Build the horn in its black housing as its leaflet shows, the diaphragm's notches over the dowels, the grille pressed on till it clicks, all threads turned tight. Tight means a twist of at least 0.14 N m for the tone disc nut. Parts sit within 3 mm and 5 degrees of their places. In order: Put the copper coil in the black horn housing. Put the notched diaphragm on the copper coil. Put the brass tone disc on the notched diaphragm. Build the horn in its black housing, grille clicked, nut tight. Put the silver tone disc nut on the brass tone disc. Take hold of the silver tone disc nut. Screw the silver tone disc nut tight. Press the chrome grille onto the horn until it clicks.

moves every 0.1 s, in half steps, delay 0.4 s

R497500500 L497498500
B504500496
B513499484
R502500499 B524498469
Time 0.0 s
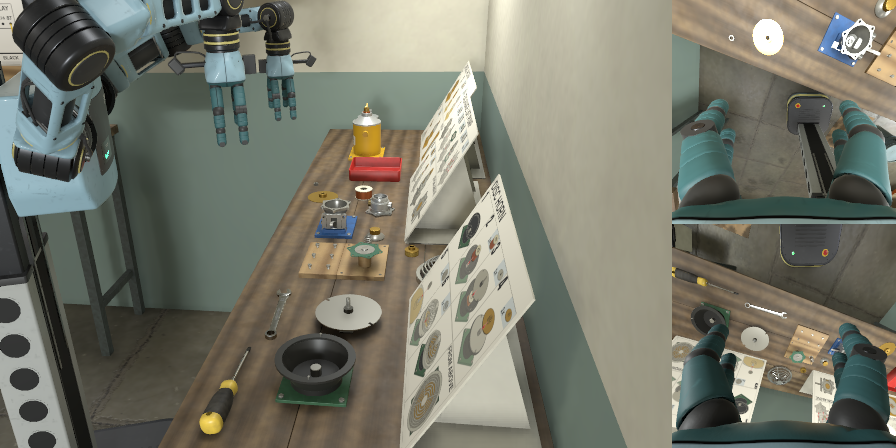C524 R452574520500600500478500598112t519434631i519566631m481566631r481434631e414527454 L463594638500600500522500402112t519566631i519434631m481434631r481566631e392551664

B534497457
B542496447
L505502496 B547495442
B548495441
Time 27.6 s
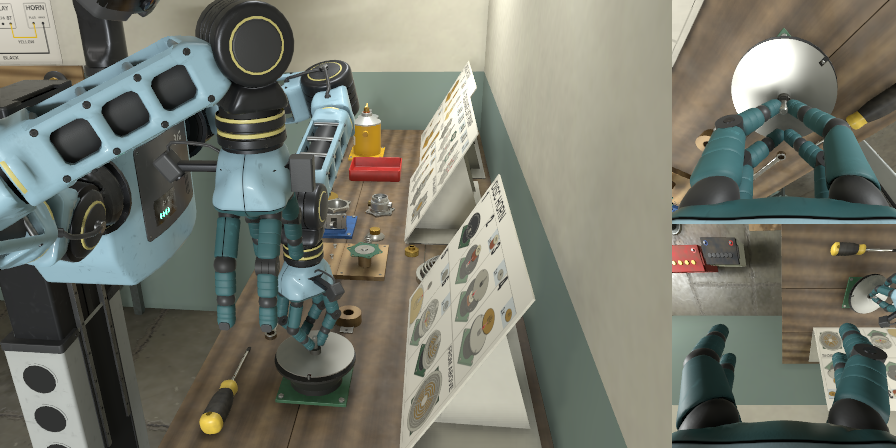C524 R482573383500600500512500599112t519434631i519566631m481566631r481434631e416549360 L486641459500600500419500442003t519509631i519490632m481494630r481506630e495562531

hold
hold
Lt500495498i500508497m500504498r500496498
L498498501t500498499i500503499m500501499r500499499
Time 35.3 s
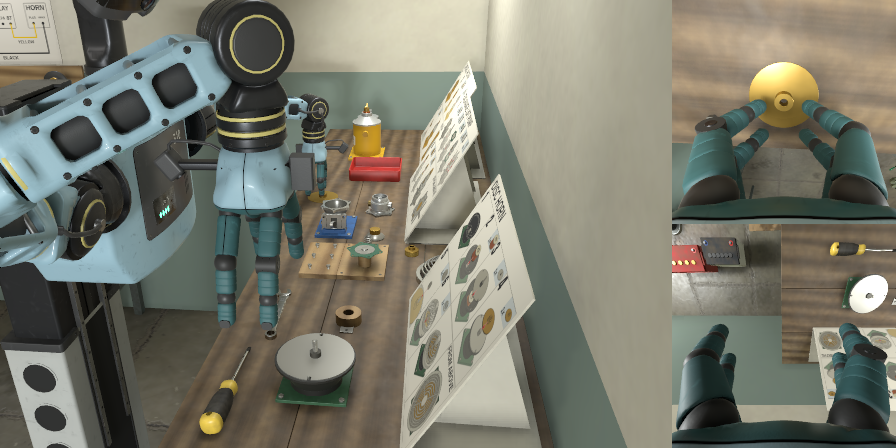C524 R482573384500600500512500599112t519434631i519566631m481566631r481434631e416549360 L481654655500600500493500400036t519526631i519474631m481474631r481526631e422585609

L499512498
L499498498
hold
L498498501i500501500
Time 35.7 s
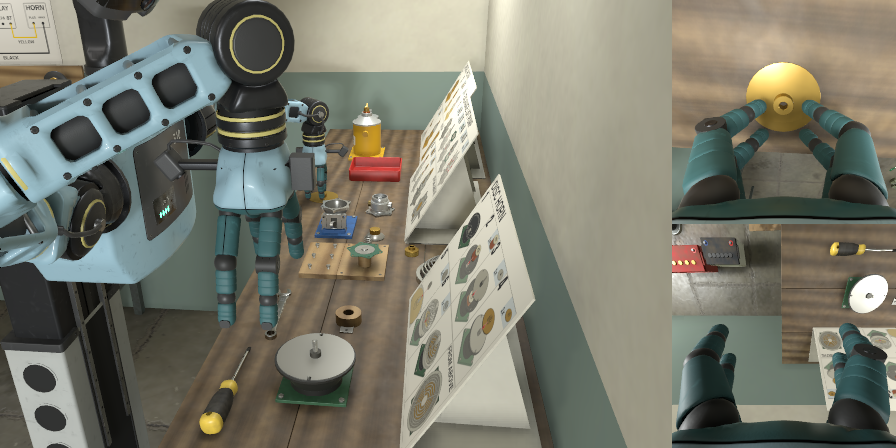C524 R482573384500600500512500599112t519434631i519566631m481566631r481434631e416549360 L481656655500600500493500400036t519526631i519474631m481474631r481526631e423585609

hold
hold
hold
Lt500499500i500502500m500501500r500498500
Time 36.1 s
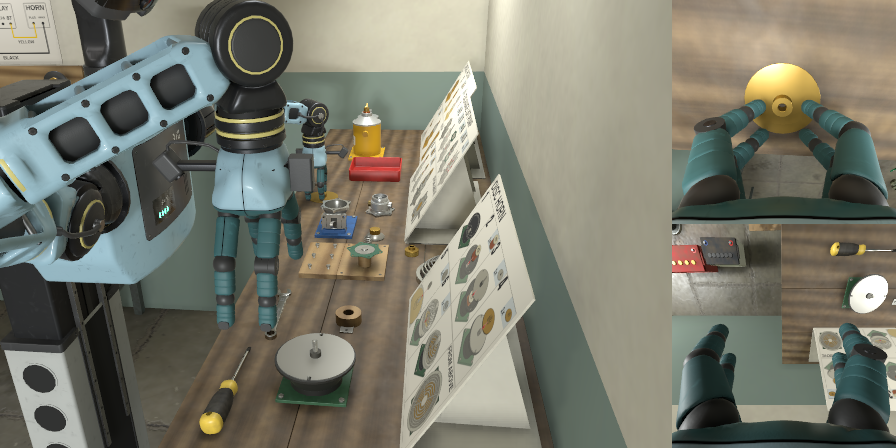C524 R482573384500600500512500599112t519434631i519566631m481566631r481434631e416549360 L481657655500600500493500400036t519526631i519473631m481474631r481526631e423586608

Lt500495500i500505500m500505500r500494500
Li500505500
Lt500495500i500505500m500505500r500494500
Lt500495500i500505500m500505500r500500499
Lt500495500i500505500m500505500r500502500
Lt500495500i500505500m500505500
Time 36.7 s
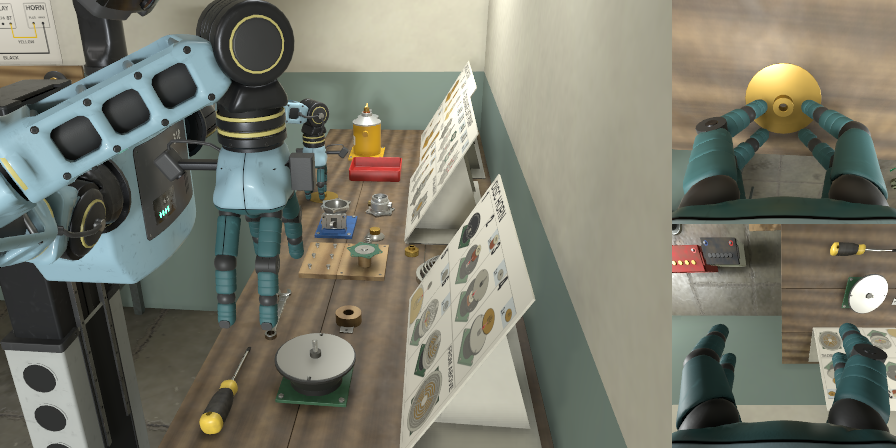C524 R482573384500600500512500599112t519434631i519566631m481566631r481434631e416549360 L482657655500600500493500400033t519525631i519476631m481476631r481524631e423586608

Lt500495500i500500499m500505500
Lt500499500i500499500m500505500
Lm500505500
Lm500505500
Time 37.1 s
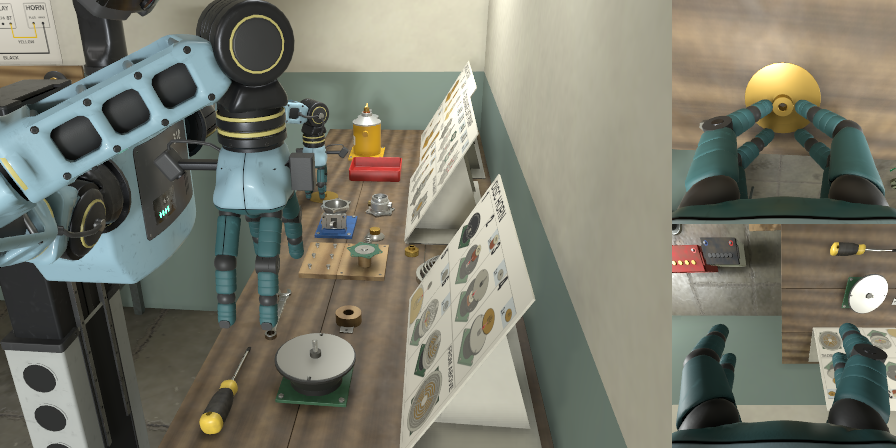C524 R482573384500600500512500599112t519434631i519566631m481566631r481434631e416549360 L482657655500600500493500400021t519518631i519481631m481482631r481521631e423586608

Lm500505500
Lm500505500
Lm500505500
Lt500497499i500504499m500502499r500497499
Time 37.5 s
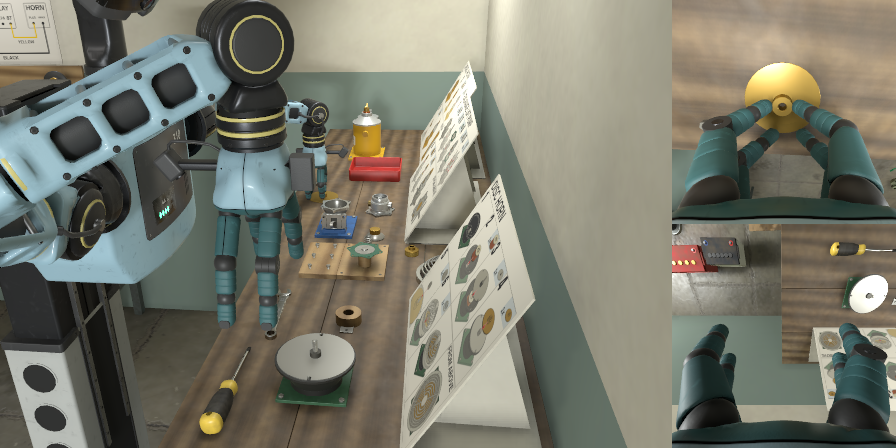C524 R482573384500600500512500599112t519434631i519566631m481566631r481434631e416549360 L482657655500600500493500400020t519516631i519480631m481487631r481522631e423586608

Lt500494498i500509497m500505497r500492498
Lt500491497i500513496m500509495r500487496
L497490500i500512496
L497476500i500512496
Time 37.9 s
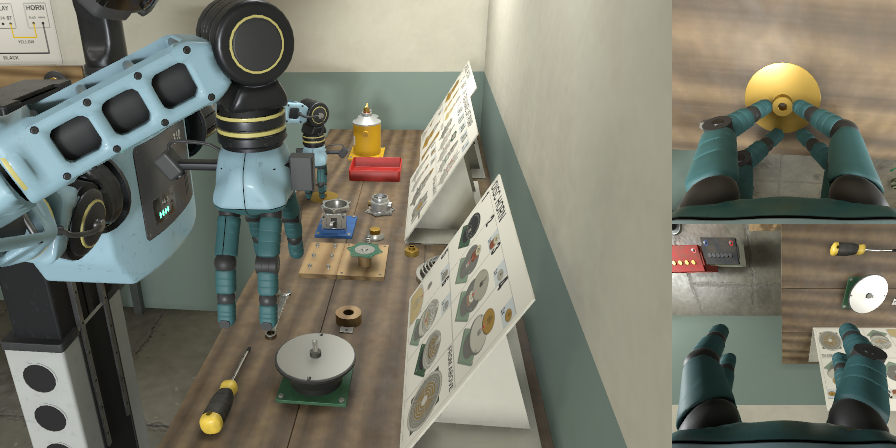C524 R482573384500600500512500599112t519434631i519566631m481566631r481434631e416549360 L482657655500600500493500400020t519516631i519480631m481493631r481522631e423586608

L499452498
L498428497
L499406483
L503390462e476494498
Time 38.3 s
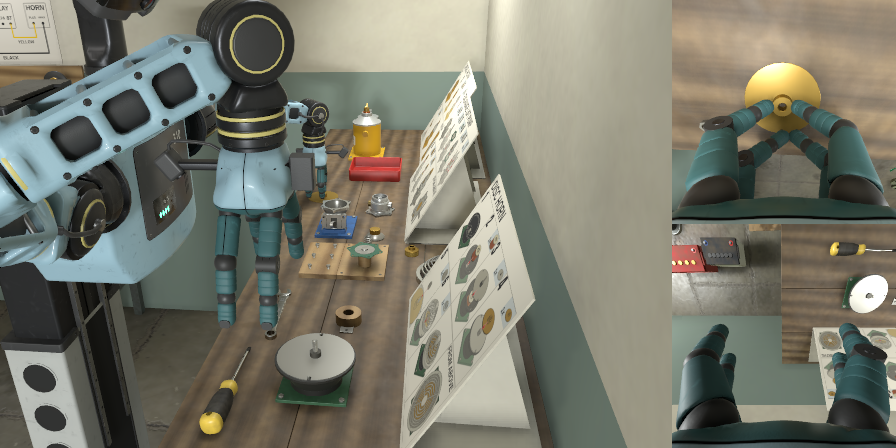C524 R482573384500600500512500599112t519434631i519566631m481566631r481434631e416549360 L481657655500600500493500400017t519515631i519482631m481499628r481513629e423586608

L510396431e471504495
L515416402e469510493
L520444378e471512492
L521468364e474510492
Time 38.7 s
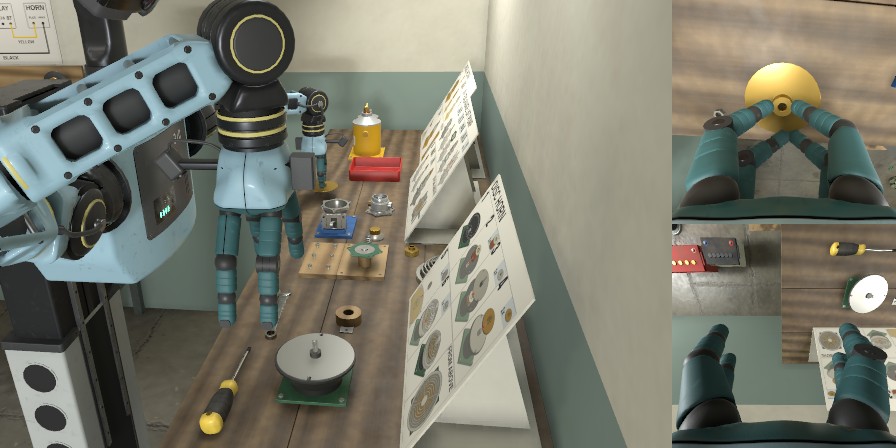C524 R482573384500600500512500599112t519434631i519566631m481566631r481434631e416549360 L482647654500600500492500400017t519515631i519482631m481500628r481513629e421584608

L522484356e482512493
L524494352
L523498350
L523498350e510500503
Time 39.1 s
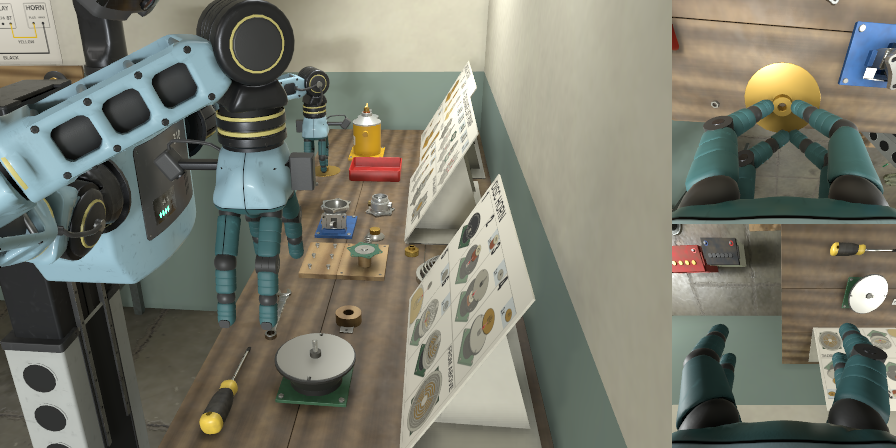C524 R482573384500600500512500599112t519434631i519566631m481566631r481434631e416549360 L484633641500600501492501400017t519515631i519482631m481500628r481513629e415585607

L523498350e519498505
L523498350e532494508
L523498350e541486511
L523500350e557478511
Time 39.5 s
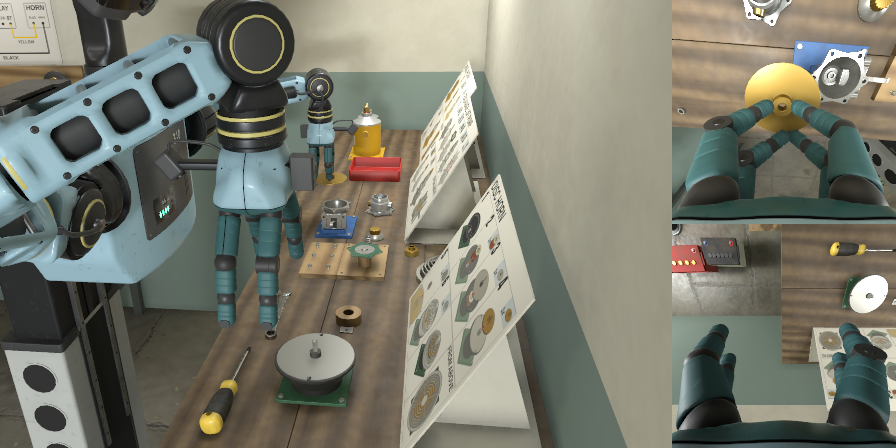C524 R482573384500600500512500599112t519434631i519566631m481566631r481434631e416549360 L488631619500600501493501400017t519515631i519482631m481500628r481513629e413586607

L523500350e570472512
L522500352
L522500352
L519498351
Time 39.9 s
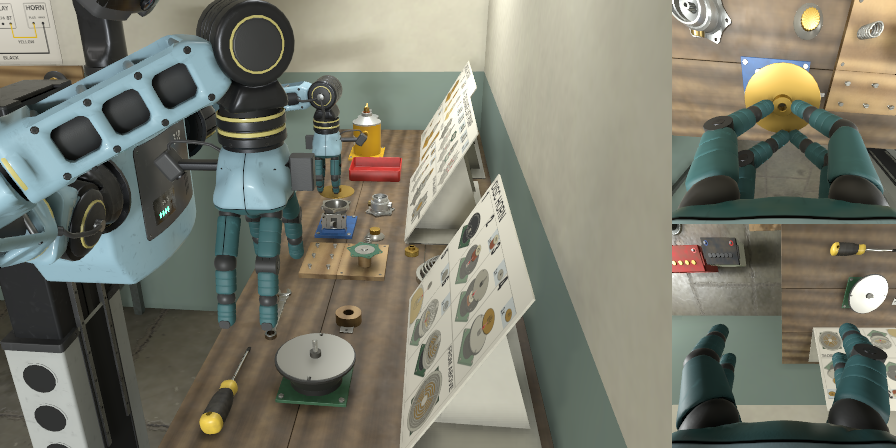C524 R482573384500600500512500599112t519434631i519566631m481566631r481434631e416549360 L492631596500600501493501400017t519515631i519482631m481500628r481513629e418585608

L516500351
L513498351
L506500351
L500500350e630438445
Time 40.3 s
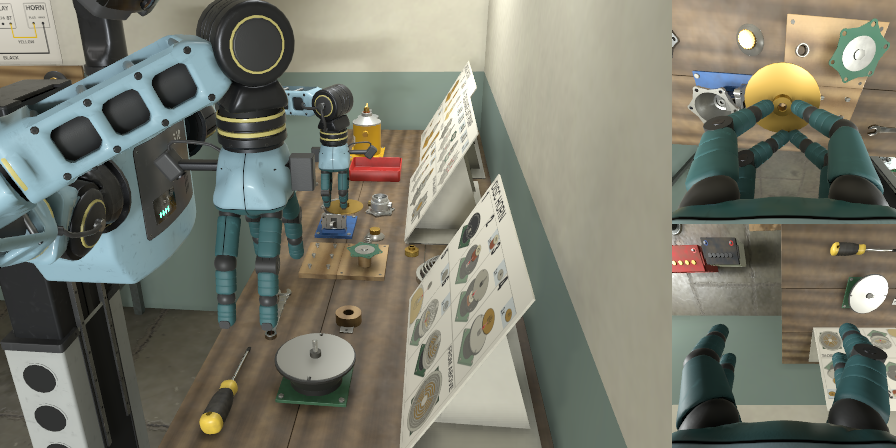C524 R482573384500600500512500599112t519434631i519566631m481566631r481434631e416549360 L497631572500600501492501400017t519515631i519482631m481500628r481513629e430580609

L490500351e625440433
L483498351e622442418
L476498352e616450405
L472500352e609458395
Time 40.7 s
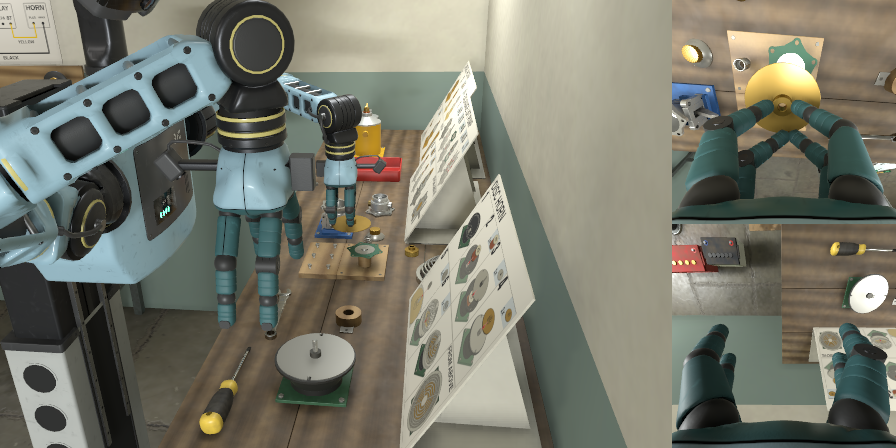C524 R482573384500600500512500599112t519434631i519566631m481566631r481434631e416549360 L500631549500600501492501400017t519515631i519482631m481500628r481513629e450570606

L469500352e600466384
L466500355e590474375
L466500355e579480368
L464500353e569488363
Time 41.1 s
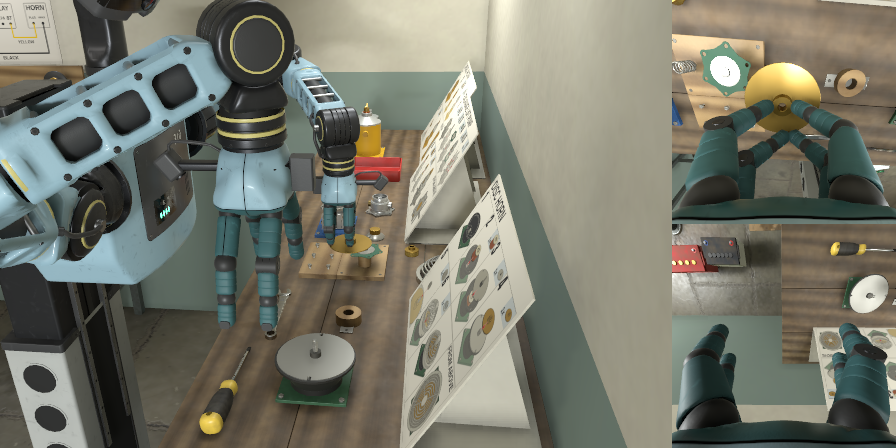C524 R482573384500600500512500599112t519434631i519566631m481566631r481434631e416549360 L498631525500600501492501400017t519515631i519482631m481500628r481513629e471561594

L464500353e556494360
L464500353e542498356
L466500355
L466500355
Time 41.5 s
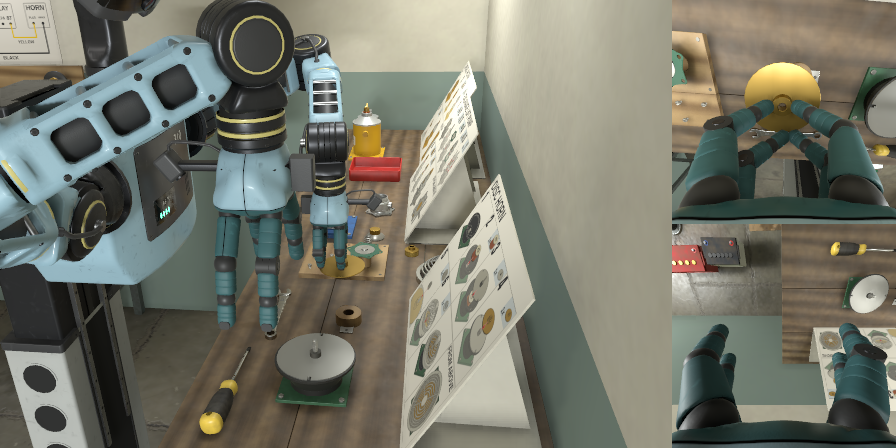C524 R482573383500600500512500599112t519434631i519566631m481566631r481434631e416549359 L494631502500600502492502400017t519515631i519482631m481500628r481513629e486556575

L467502366
L471506381
L477512412
L483518442
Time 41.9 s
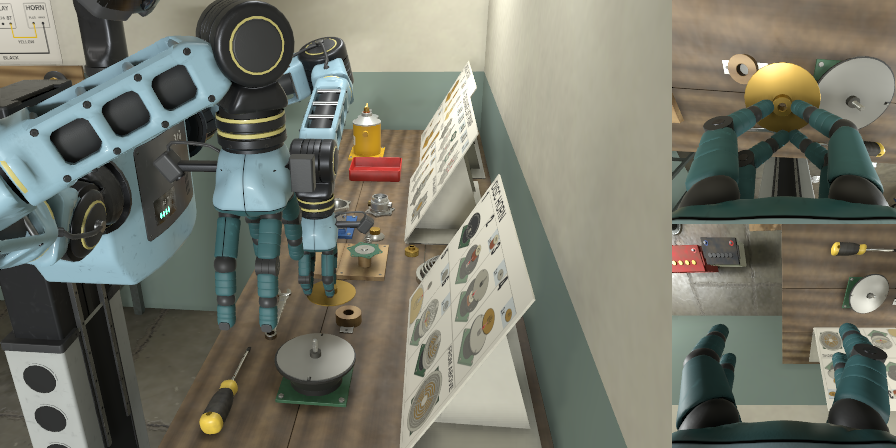C524 R482573383500600500512500599112t519434631i519566631m481566631r481434631e416549359 L489632479500600501492501400017t519515631i519482631m481500628r481513629e494555551

L490518470
hold
L498506497
hold
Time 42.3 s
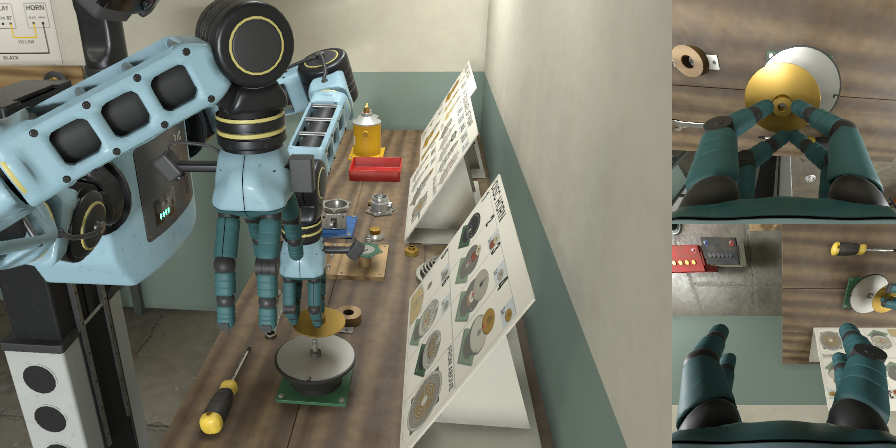C524 R482573383500600500512500599112t519434631i519566631m481566631r481434631e416549360 L485632459500600501492501400017t519515631i519482631m481500628r481513629e495557532

hold
hold
hold
hold
